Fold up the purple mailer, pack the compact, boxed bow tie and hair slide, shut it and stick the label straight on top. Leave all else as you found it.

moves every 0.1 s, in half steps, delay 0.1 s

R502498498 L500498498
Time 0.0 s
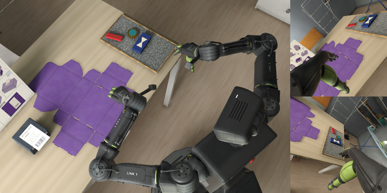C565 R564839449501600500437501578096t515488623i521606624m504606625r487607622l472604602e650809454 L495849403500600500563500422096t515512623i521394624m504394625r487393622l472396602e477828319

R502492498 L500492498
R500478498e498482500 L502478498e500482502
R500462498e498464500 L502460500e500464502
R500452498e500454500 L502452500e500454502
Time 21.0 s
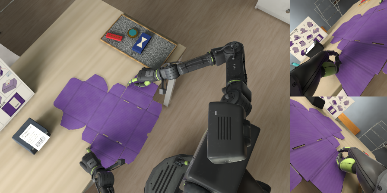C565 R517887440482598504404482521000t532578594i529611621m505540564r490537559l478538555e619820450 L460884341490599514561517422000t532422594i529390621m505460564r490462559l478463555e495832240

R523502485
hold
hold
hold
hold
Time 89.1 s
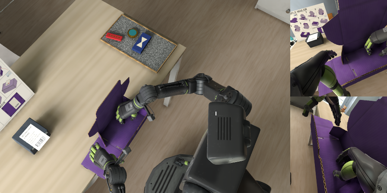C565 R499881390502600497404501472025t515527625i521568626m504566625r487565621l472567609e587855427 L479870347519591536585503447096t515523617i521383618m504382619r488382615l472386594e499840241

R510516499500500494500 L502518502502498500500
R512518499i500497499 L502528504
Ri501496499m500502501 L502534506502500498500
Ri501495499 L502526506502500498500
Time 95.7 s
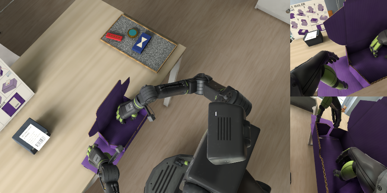C565 R499881390502600498404501472022t515529624i521565625m504566625r487565621l472567609e588855428 L473873349522591536585500448084t515503625i521404625m504403625r488402621l473402606e498841244

L517486451511546517500t500491500i500505500
L517486451511548515500t500499500i500502500r500504500
L515484451511548515500t500498500i500501500
Rm500501502 L515484453511546515500i500503500
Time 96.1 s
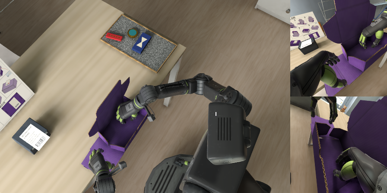C565 R499881390502600498404501472022t515529624i521565625m504566625r487565621l472567609e588855428 L477871340524591535564512424064t515493625i521413626m504414625r488414621l473412609e501831231

L519490455515544517500
Rm500500502 L522498457519542519500t500500499i500499500m500501500
Ri501500500 L528510464527532518500t501491499i500504499m500504499
L532522472533520518500t500498500i500502500m500501500
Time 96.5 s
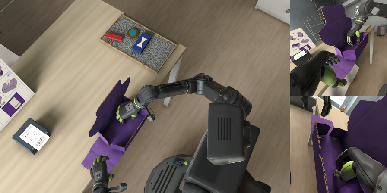C565 R499881390502600498404501472022t515529624i520565625m504566625r487565621l472567609e588855428 L480869330523590537534528410062t515492625i521415626m504415626r488415621l473413609e505822222

Ri501501500 L535530478535514518500t500501500i500500499m500499500
L537534480535512516500i500498500
L537536480537510516500m500499500
L539538480541510518500t500501500e600600506
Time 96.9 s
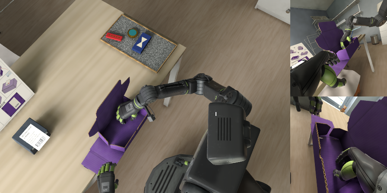C565 R499881390502600498404501472022t515529624i521565625m504565625r487565621l472567609e588855428 L487875325518581556519553417059t515490624i521416625m504415625r488415621l473412609e516828216

L539542482545506521500e621616527
L537548488543494520500e634616548
L530550500539482520500e634606568
L524550509535472518500e622588579
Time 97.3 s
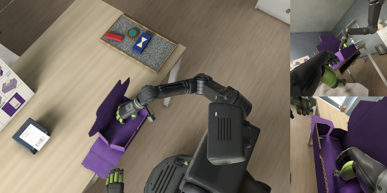C565 R499881390502600498404501472022t515529624i521565625m504566625r487565621l472567609e588855428 L493883321508562578508578438061t515491624i521416625m504415625r488415621l473412609e540850221

L519548517535468514500e609572594
L517546519533466514500e594560605
Rm501499501 L517546519533466514500
L517546519533466514500
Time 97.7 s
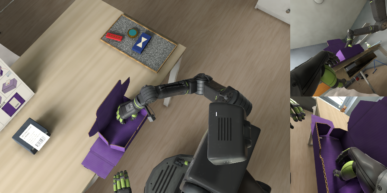C565 R499881390502600498404501472022t515529624i522565625m504566625r487565621l472567609e588855428 L497892324482538591509592463061t515491624i521416625m504415625r488415621l473412609e564866240

L515542519529470512500
Ri499500500 L507524512518482507500
hold
Ri499499500m500498501
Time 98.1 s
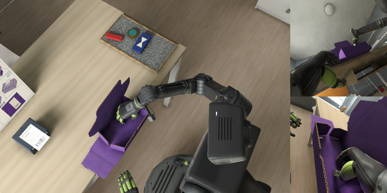C565 R499881390502600498404501472022t515529624i521565625m504566625r487565621l472567609e588855427 L499900327461517590507599484061t515491624i521416625m504415625r488415621l473412609e571872258

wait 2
R510520499
R508522500
Ri501500500m500498501
R510522501
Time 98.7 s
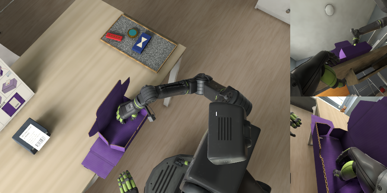C565 R499881390502600498404501472022t515528624i520564625m504565625r487565621l472567609e588855427 L499900327461517590507598484061t515491624i521416625m504415625r488415621l473412609e571872258

Rt500500501m500498502 L500500502
hold
L494500506
L471500524
L447500545
L439494551
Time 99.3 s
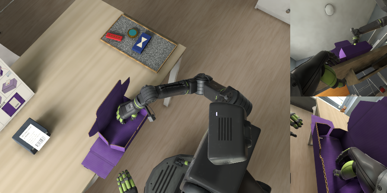C565 R499881390502600498404501472021t515529625i521565625m504565626r487565621l472567609e588855427 L496900329461517590507599484061t515491624i521416625m504415625r488415621l473412609e569873260

L446486543498502500500e455508518
Rt499500500 L462468528494508498500e469500486
Rm500498501 L479452513488516495500
L490444503484524495500
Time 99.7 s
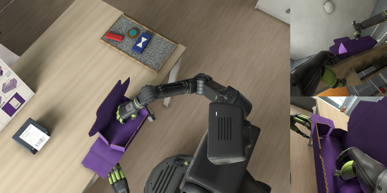C565 R499881390502600498404501472021t515529625i521565625m504565626r487565621l472567609e588855428 L485897337464519591507598482061t515491624i521416625m504416625r488415621l473412609e560875263

L494444504482530495500
L496448508482534497500m500498500
Rm501498500 L497450510484536497500
L499452512486536497500m500498500
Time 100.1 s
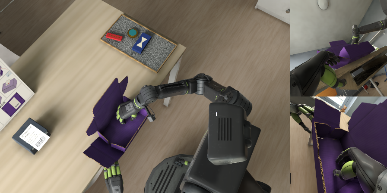C565 R499881390502600498404501472021t515529625i521565625m504565626r487565621l472567609e588855427 L485886338484531594504595469060t515491624i521417625m504416625r488415621l473412609e552872252

Rt500500499 L499452516486536499500i500497500e420474469
L501450520490538501500i501496500m500499500
L499448524492538502500m500501500
Rm500499501 L498448530494538500500i501495500m500501500
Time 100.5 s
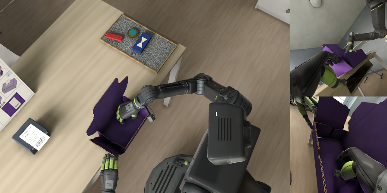C565 R499881390502600498404502472021t515529624i521564625m504564625r487565621l472567609e588855427 L486876341509540591495592460060t515491624i520418625m504414625r488415621l473412609e535867245

R510522501 L496450536494538500500i501495500
Rt500500501i499501501 L497458546494536502500
Rm500500502 L499466552492532504500i500496500
Rm500501502 L499476558488528507500
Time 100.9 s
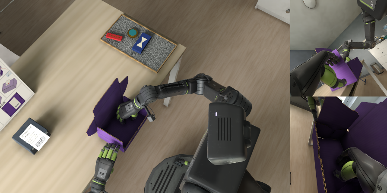C565 R499882390502600498404501472021t515528624i521564625m504564625r487565621l472567609e588855427 L486866348534544583483590459061t515491624i522415625m504415625r488415621l473412609e518863252

Ri500502501 L499484558485524509500
L500492538490512505500i499498500
Rm500502501 L503498516i500502500
L504502504498500500500i500503500m500498501
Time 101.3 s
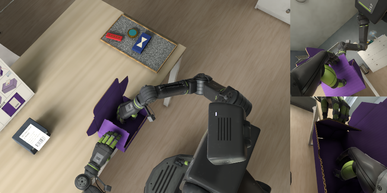C565 R499881390502600498404501472020t514529624i521564625m504563625r487565621l472567609e588855427 L486862358545552573472585456062t515491624i521412625m504416625r488415621l473412609e507859263

Rt501500500i500503500m500503501 Li500503500
Lm500498501
L502500504498500502500t500495500i500505500m500504500r500505500l500506500
Rm500503502 L501502510489498509500i500505500m500505500e486486491
